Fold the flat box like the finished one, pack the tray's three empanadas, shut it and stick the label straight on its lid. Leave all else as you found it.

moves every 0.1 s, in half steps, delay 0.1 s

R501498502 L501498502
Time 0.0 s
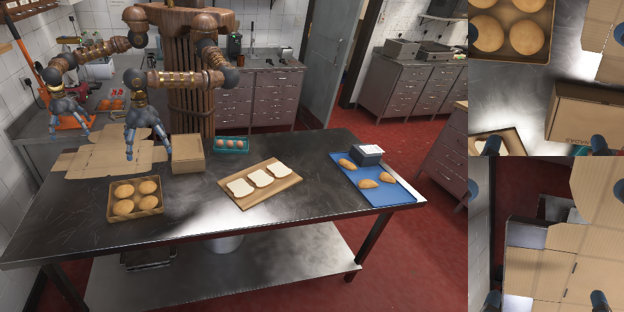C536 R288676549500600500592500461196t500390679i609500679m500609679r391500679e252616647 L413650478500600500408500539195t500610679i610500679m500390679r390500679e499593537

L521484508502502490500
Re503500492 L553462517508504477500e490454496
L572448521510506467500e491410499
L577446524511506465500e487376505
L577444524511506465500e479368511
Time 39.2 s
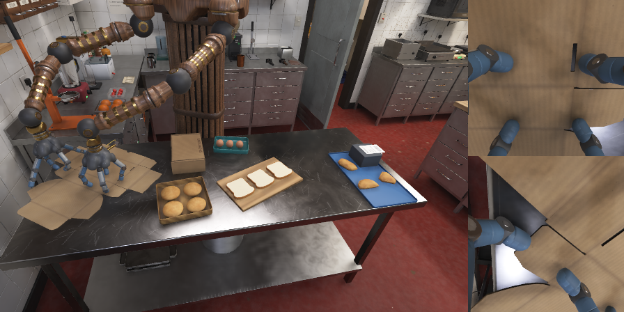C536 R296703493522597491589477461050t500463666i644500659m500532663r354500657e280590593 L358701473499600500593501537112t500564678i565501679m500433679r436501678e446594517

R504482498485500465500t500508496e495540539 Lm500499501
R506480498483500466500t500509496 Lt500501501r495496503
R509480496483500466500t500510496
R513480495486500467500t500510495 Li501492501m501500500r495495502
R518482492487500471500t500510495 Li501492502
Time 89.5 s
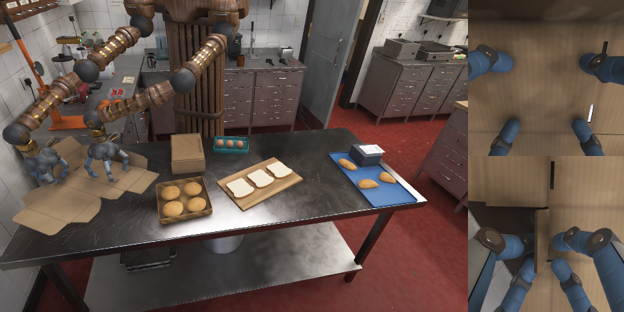C536 R302698474504596526545522414025t500478679i523500679m500523679r477500679e331598550 L356701491500600499590501544112t500565679i565501678m499434679r435501679e450592515

Rt500505500i495500500m500495500r505500500 Lm500499501r499494502
R502498506t500505500i495500500m500495500r505500500 Li497494502
Rt500505500i495500500m500495500r505500500
Rt500505500i495500500m500494500r506500500 Lr499493501
Rt500501500i494500500m500494500r506500500 Lm501500500
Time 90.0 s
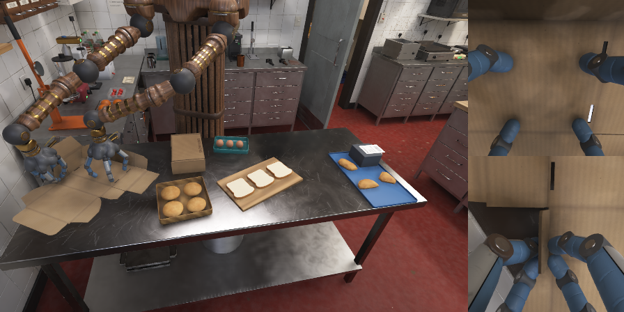C536 R302697475504596526545522414011t500485679i516500679m500516679r484500679e331598550 L356701491499600499590501544112t500565679i565501678m500434679r435501679e450592515

Ri499500499m500499499r504500499
Rt500511494i486500491m500485491r514500491 Lm500501500r499493502
Rt500520488i474499482m499474482r526501482 Lm500501500
Rt500525483i467499475m499466474r533501474
Rt500523484i468499476m499467475r531501476 Lt500499501i497493502m500502500
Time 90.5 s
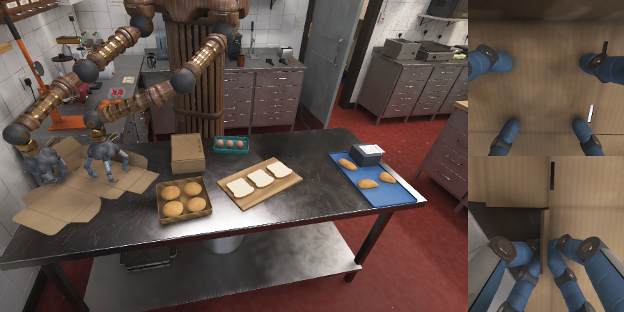C536 R302698474504596526545522414004t500488679i512501678m501512679r489500678e331598550 L356701491499600500590501544112t500565679i565501679m500434679r435500678e451593515

Ri469498477m499468476
Rt500522485
Lm501503500r499493502
R501498502499500503500 Lt500500499
R498496501495500504500
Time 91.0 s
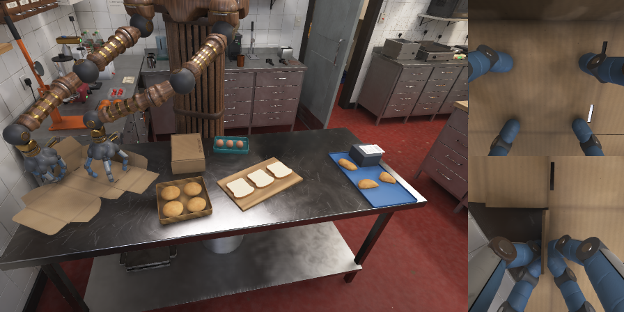C536 R302698475504596526545522414003t500489678i512501678m501511678r489500678e331598550 L356701491500600500590500544111t500565679i565500679m500434679r435500679e450593515

R499494503493500503500e426498540 Lm501503500
R502490510490500502500e418496548 Lr499493502
R502488510489502505500 Lm500502500
R502492510489502505500
R502492510490500502500
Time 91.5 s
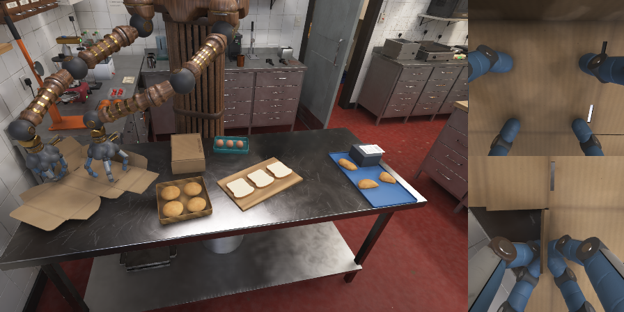C536 R302696475500598519544517412003t500489678i512501678m501512678r489500678e311598562 L356701491500600500590500544110t500565678i565500679m500435679r435500679e450592515

R503488512484500504500
R505486517478500509500i469497477m497468476r530501477
R505484522474500511500
R506484524472500510500 Li496493501r498493502
R508486525470500511500e444504574
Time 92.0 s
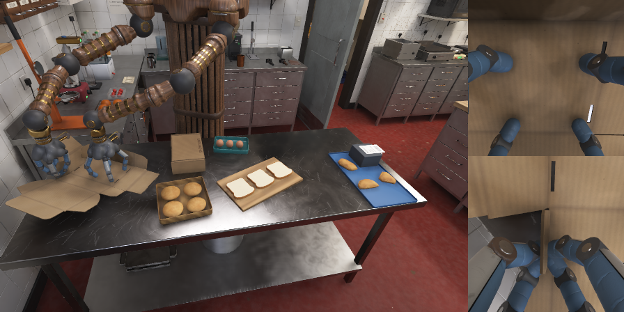C536 R303694478492600501544504410003t500490678i511501678m501512678r489500678e294599578 L356701491500600500590500544110t500565678i565500679m500436679r435500679e450592515

R509486527469502513500e452504571
R511488526469502513500i470496478e460510569
R512490528469500513500
R511492530469500513500 Lm499501500
R513494536469502513500
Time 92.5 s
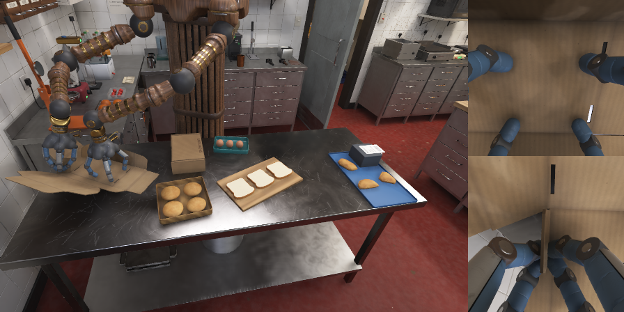C536 R304690483480593470544482412003t500489678i512501678m501512678r489500678e281601598 L356701491500600500590500543109t500565678i565500679m501436679r435500679e450592515

R515496535474502511500t500514492i481497488m498480487r519501488
R511498521487500505500t500502499i496499498m500496498r504500498 Li496492501
R507500510t500499500i501500500m500501500r499500500
Ri501500500m500501500r499500500
Rt500499499i502499499m500501499r499500499
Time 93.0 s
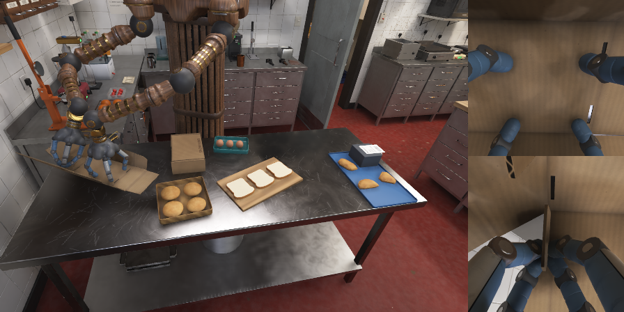C536 R306689488473584453546468417006t500488679i513502678m501514679r488499679e278608611 L356701491500600500590500543110t500565678i565500679m500436679r435499679e450593515

Rt500498499i502499499m500501499r499500499 Lm498501501r498494503
Rt500492499i508499499m500507499r493500499
Rt500489500i511498501m499510500r489501500
Rt500492501i508499502m499507501r491501501 Lm498500500r498495502
Ri503499501r495500501
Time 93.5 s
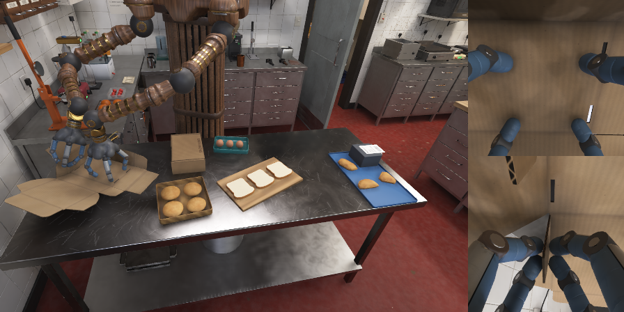C536 R306689488473584454546469417020t500480678i520501677m501520678r481500678e278607611 L356701491500600499590501543109t500565678i565500679m500436679r435499679e450592515

R498500496506500498500 Li496491502
R497498493519500494500e503470462
R497496488529502492500e509458440
R498494486533502490500
R498496486533500490500 Li495491501
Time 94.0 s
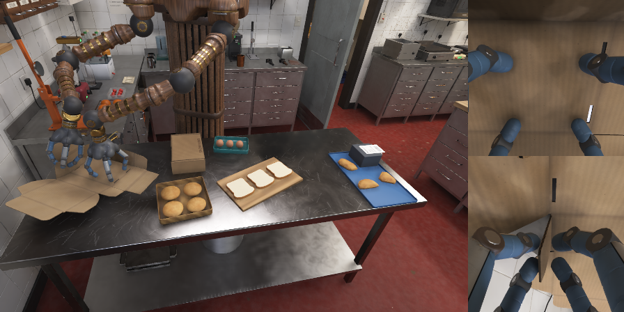C536 R305688487476590464545478413028t500476679i523500679m500523679r477500678e279602604 L356701491500600500590500543109t500565678i565500679m499436679r436499679e450592515

R496494486533500490500 Lr497496502
R496494486532500488500 Lm499499500
R495494487532500488500 Lm500499500
R497496488527500493500
R501498493514500496500 Lr497496502
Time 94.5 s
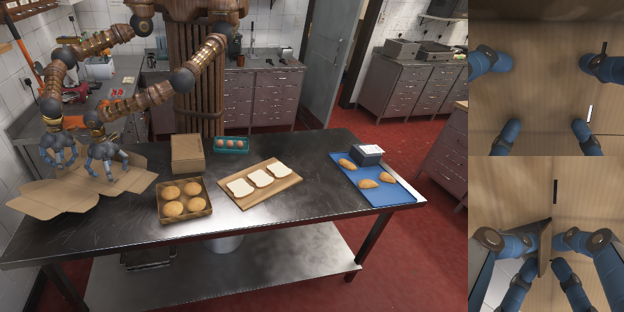C536 R304687485486599494543501410028t500476679i523500678m500523679r477500678e286596587 L356701491500600500590500543109t500565678i565500679m499436679r435499679e450592515

hold
hold
R500500500501500502500t500505500i496500501m500495500r504500501 Li494491501
Rm500494500 Lr496497502
R502502499t500505500i495500500m500494500r505500500 Lm501499500
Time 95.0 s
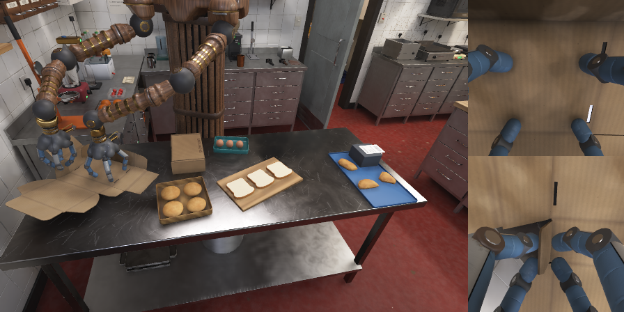C536 R305687485487599501543506410026t500477679i523500679m500523679r477500679e289595583 L356701491500600500590500543109t500565678i565500679m499436679r435499679e450592515

Rt500506499i494500499m500494499r506500499
Rt500505500i494500500m500494500r506500500 Lm501498500
Rt500505500i495500500m500494500r505500500
Rt500505500i494500500m500494500r505500500
Rt500501500i498500499m500498499r502500499 Lm501499500
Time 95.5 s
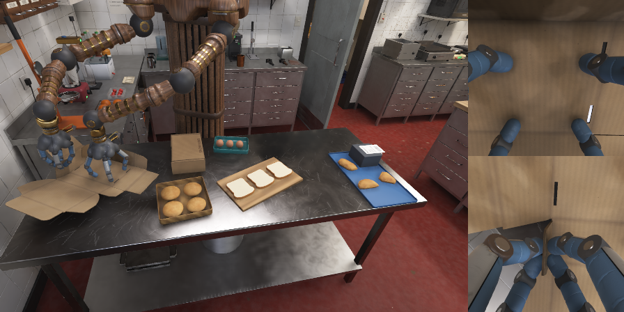C536 R305687485487599501543506410010t500485679i515500680m500514680r485500680e289595582 L356701491500600500590500543110t500565678i565500679m500435679r435499679e450592515

Rt500508495i488500493m500487492r512500493
Rt500516489i476499483m500475482r524501483 Lr496498502
Rt500524484i467499475m499465474r533501475
Rt500522485m499467475r531501477
R502498506494500502500i469499477m499468476e491494508 Li494490501m501500501
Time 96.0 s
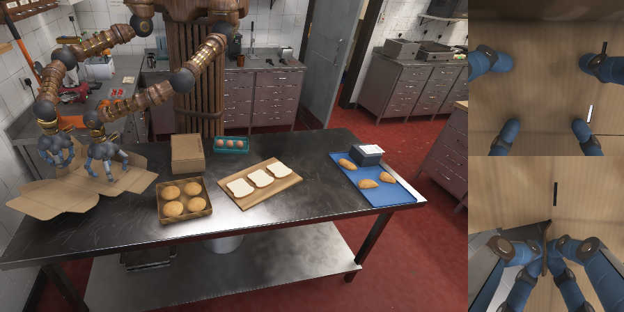C536 R305687485487599501543506410003t500488678i512501678m501511678r488499677e289595582 L356701491500600500590500543110t500565678i565500679m500435679r435500679e450592515

R506496519481500506500r530502478
R510498535470500511500
R512502543468500512500
R514506544470500511500 L506536499
R516512543473502509500 L506528499
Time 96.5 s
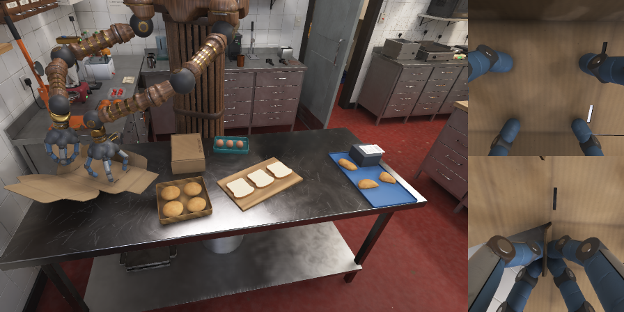C536 R306687490481596481544491411003t500489678i511501678m501511678r489499677e280597597 L356701491499600500590501543110t500565678i565500679m500435679r435500678e450593515

R515516541481502506500i470497478r529502479e483520553 L506512499i493490500
R514520538491500504500 L506486499i494491500
R512522534 L500454496499496503500r495499502
R513526529i470498477r530502478 L487422490499496509500i503505500m499501500r500502500e513462486
R510528524 L476408484499496513500i505509500r503502499e512456486
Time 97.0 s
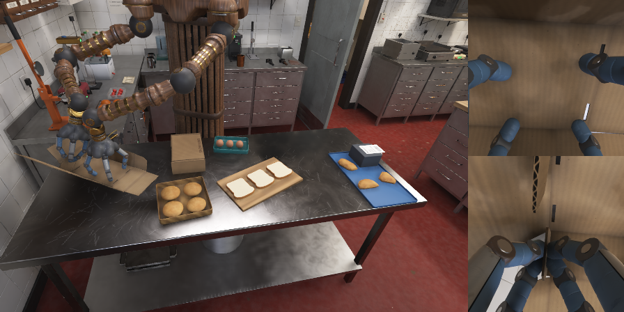C536 R309689498475590465545478413003t500489678i510502677m500511678r490498677e275601611 L356696490499600500590501544110t500565678i559491679m501435679r432498681e453590514

R507528521 L472404479499494518500r504502498e518460486
R505528517 L491412484500488520500t500503501i506504500m500498500r500501499e542466480
R503526512 L539434501502480519500m500498499e590478472
R501522506 L582458515505474517500t500504500i505501499m500496499r496500499e625492473
R501520502 L603470521509472516500t500503500i504501500m500496500r496500500e637498481
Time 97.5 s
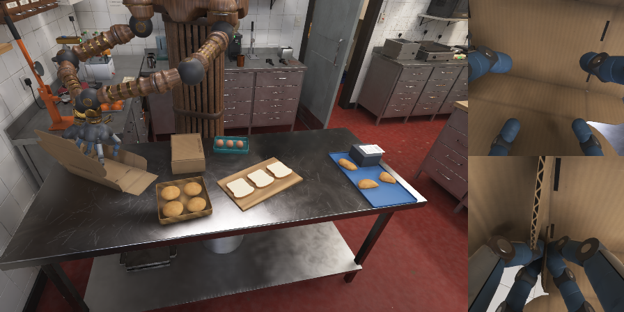C536 R311693503476590465545478413003t500488678i510501677m500510677r490497677e275604614 L354673487483599497583515553113t500567679i566499679m500434679r434500679e466579507

R500522500 L607476526508472514500t500503500i504500500m500496500r496500500e635500490
R498524501 L607480526509472511500t500503500i504500500m500496500r496500500e633502500
R496522500502502499500 L605480527509472511500t500504500i504500500m500496500r496500500e628504509
R496520502 L605480527509474511500t500504500i504500500m500496500r496500500e630508519
R498518501 L588482523508478509500t500503500m500497500r497500500e607508522
